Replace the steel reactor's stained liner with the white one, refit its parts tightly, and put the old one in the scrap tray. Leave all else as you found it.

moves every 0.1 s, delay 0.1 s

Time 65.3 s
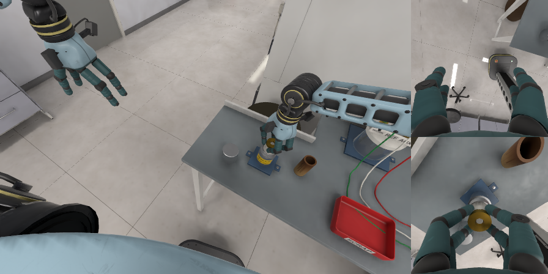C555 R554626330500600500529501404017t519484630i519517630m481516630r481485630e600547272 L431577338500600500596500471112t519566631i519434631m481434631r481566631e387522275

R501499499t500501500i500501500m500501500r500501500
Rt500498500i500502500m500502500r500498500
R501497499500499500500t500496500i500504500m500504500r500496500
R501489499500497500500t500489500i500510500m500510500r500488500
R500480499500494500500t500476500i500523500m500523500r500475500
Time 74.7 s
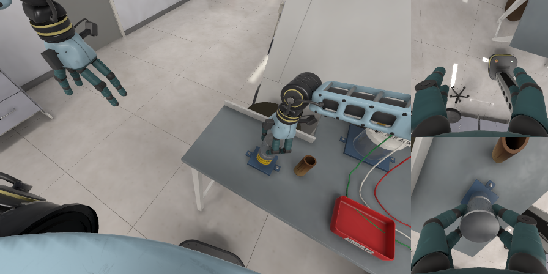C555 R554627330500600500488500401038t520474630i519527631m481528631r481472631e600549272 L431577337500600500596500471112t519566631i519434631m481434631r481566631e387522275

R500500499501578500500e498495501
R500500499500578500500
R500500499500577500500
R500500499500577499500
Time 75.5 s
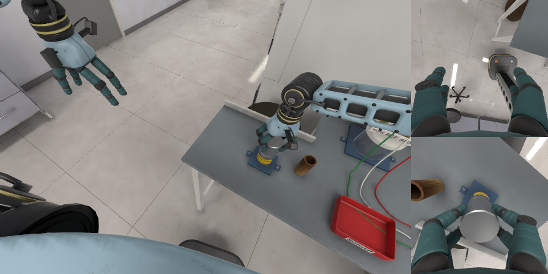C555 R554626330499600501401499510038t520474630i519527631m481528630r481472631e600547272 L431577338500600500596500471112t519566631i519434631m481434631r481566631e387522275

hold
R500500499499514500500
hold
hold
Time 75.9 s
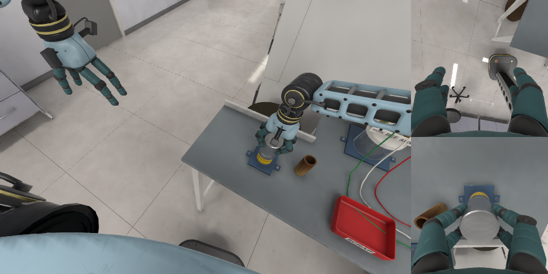C555 R554626330499600501416499555037t520474630i519527631m481528630r481472631e600546272 L431577338500600500596500471112t519566631i519434631m481434631r481566631e387522275

hold
R500501499t499530488i501453472m501453472r501547472
R500500499t499511498i501481495m501482495r501518495
Rt500499500i500501500m500501500r500499500
R501499499500496500500t500497500i500503500m500503500r500497500
R501499499500478500500t500496500i500505500m500505500r500496500e498499502
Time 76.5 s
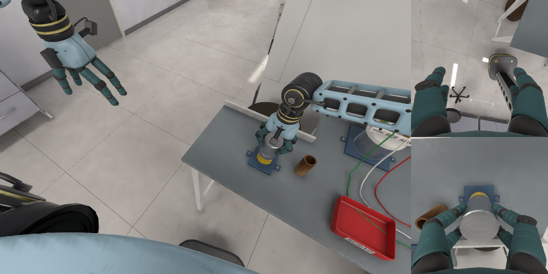C555 R554626330499600500417499556040t520472630i519528631m481529631r481470631e599547272 L431577338500600500596500471112t519566631i519434631m481434631r481566631e387522275

R501499499500457500500t499494500i500507500m500507500r500494500
R501499499500440500500t499493500i500507500m500507500r500494500
R501500499500432500500t499495500i500504500m500504500r500497500
R501500498500429500500t499498501i500501500m500501500
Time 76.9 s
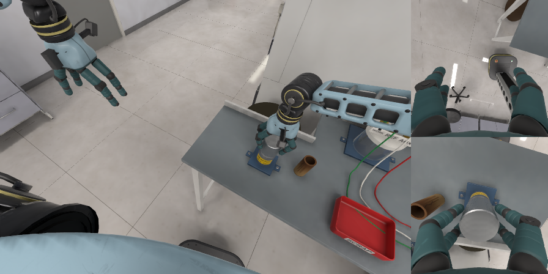C555 R554626330499600500403499525053t519465630i519535631m481535631r481465631e599547272 L431577337500600500596500471112t519566631i519434631m481434631r481566631e387523274

R501500498501428500500t499500501
R501499498501427500500
R500499499501427500500t500501500
R500499499500427500500e498502502
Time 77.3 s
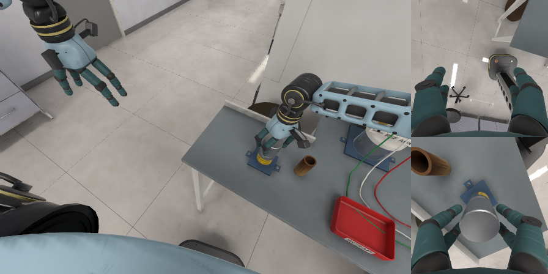C555 R555626330499600500413500451057t518463631i519536631m481537631r481464631e600548272 L431577337500600500596500471112t519566631i519434631m481434631r481566631e387523274

R500500499500427500500
R501500499500427500500
R501500499501427500500
R501499498501427500500
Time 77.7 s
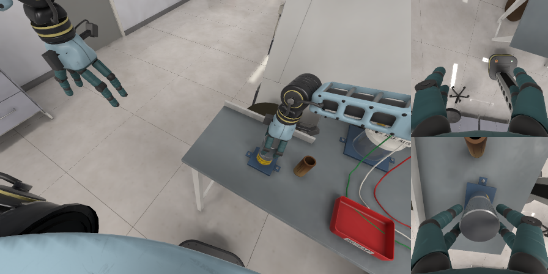C555 R554627330499600500473499404056t519464631i519536631m481537631r481464631e600550272 L431578337500600500596500471112t519566631i519434631m481434631r481566631e387523274

R501499498501427500500
R500500498501427500500
R500500499500427500500
R500500499500427500500e499500501 Le502499501
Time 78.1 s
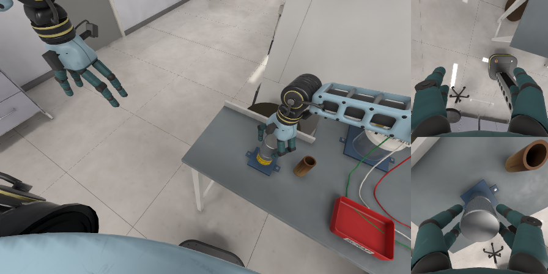C555 R554627330500600500549500413056t519464631i519536631m481537631r481464631e600551272 L431578337500600500596500471112t519566631i519434631m481434631r481566631e387523274

R501499499500427500500
R501499499501427500500
R501499498500427500500
R501500498500427500500
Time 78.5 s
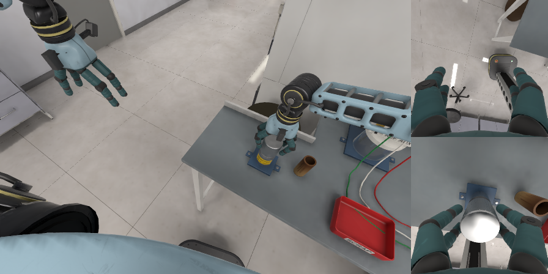C555 R554627330500600500596500473056t519464631i519536631m481537631r481464631e600551272 L431577337500600500596500471112t519566631i519434631m481434631r481566631e387522274

R501500498500427500500
R500500499500427500500
R500499499501427500500
R501499499500427500500
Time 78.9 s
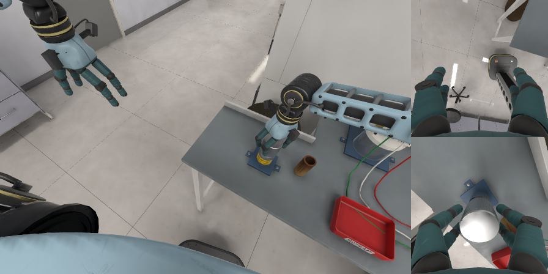C555 R554627330500600500582500557056t519464631i519536631m481537631r481464631e601552272 L431577337500600500596500471112t519566631i519434631m481434631r481566631e387522274

R501499499500427500500e499499500
R501500499500427500500
R501500499500427500500
R501500499500427500500
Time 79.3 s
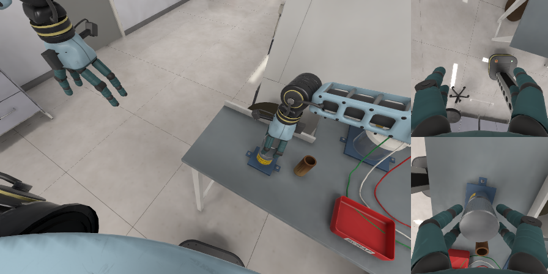C555 R554626330500600500528500596056t519464631i519536631m481537631r481464631e601551272 L431577337500600500596500471112t519566631i519434631m481434631r481566631e387522274

R501499498500431500500
R500499498500449500500
hold
hold
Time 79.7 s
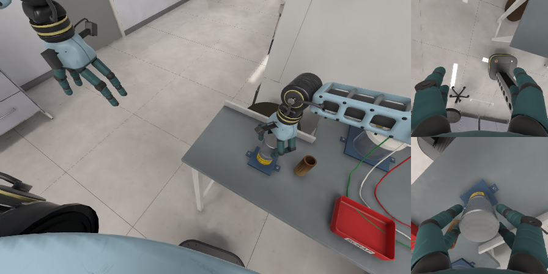C555 R555626330500600500457500590056t519464631i519536631m481537631r481464631e601552271 L431577337500600500596500471112t519566631i519434631m481434631r481566631e387522274

R501500499500496500500
R501500499
hold
hold
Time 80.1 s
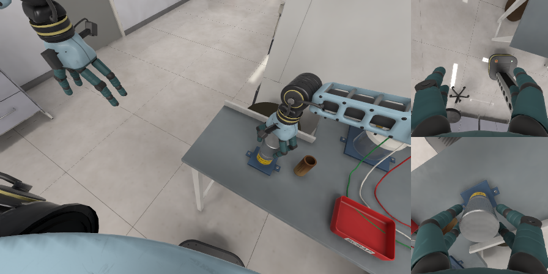C555 R554626330500600500447500585056t519464631i519536631m481537631r481464631e601552271 L431577337500600500596500471112t519566631i519434631m481434631r481566631e387522274

Rt500506500i500494500m500494500r500506500
Rt500504500
Rt500518496i500472493m500472493r500528493
Rt500505500i500495500m500495500r500505500
Rt500506499i500490498m500491498r500510498
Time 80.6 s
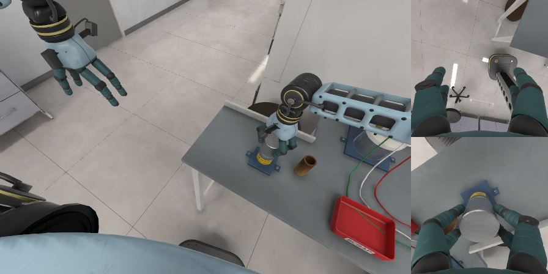C555 R554626330500600500447500585043t519470631i519529631m481529630r481470631e601552271 L431577337500600500596500471112t519566631i519434631m481434631r481566631e387522274

Rt500523493i500466486m500466487r500535486
Rt500538482i500448467m500448468r500553467
Rt500541478i500444458m500445459r500556458
R500499499500504500500
R500499499500522500500
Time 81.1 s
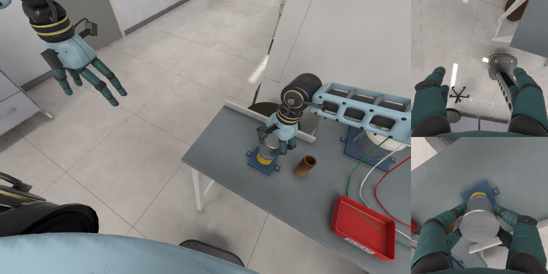C555 R554627330500600501447500585038t520473630i519528630m481527630r481473630e601552271 L431577337500600500596500471112t519566631i519434631m481434631r481566631e387522274

R500499499500543501500m500446459
R500499499500560501500e499498501
R500499499500568501500
R500499499500571500500
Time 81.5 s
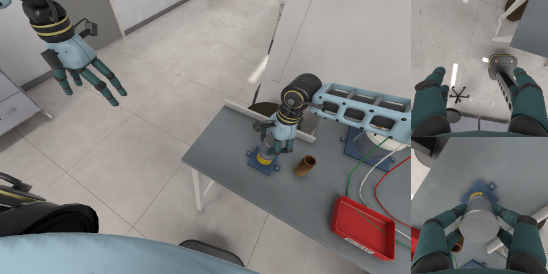C555 R554627330500600501488499599038t520473629i519528630m481527630r481472630e601552271 L431577337500600500596500471112t519566631i519434631m481434631r481566631e387522274

R500499499500572500500
R500499499500573501500
R500499499500573501500e499497501 Le502499501
R500499499500573501500t498538480
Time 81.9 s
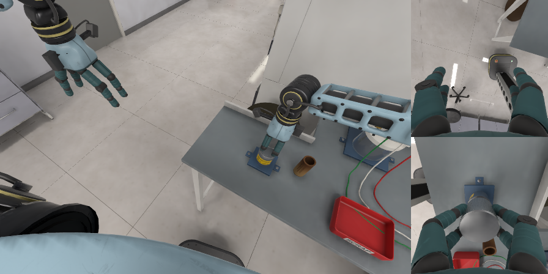C555 R554627330500600500560500580038t520473629i519528630m481527630r481472630e600552272 L431578337500600500596500471112t519566631i519434631m481434631r481566631e387522274

R500499499500573501500
R500499499500573501500
R500499499500573500500
R500499499500573500500
